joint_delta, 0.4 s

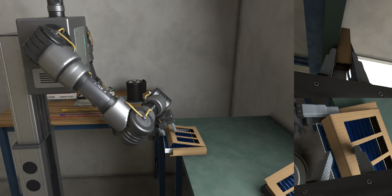R joints 45 15 -70 97 -52 -52 45, 506 24 58, 41 39 -82, 91 -17 38, 46. L joints 8 17 -63 76 48 6 -62, 529 122 15, 97 -24 1, -1 -1 100, 29. Torso joints 844. Base. Camera 339 -1095 602, 5 95 -31, 100 -6 -2

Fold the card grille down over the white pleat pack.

R499496515447508564486500 L500501500500497496502471 B500500500
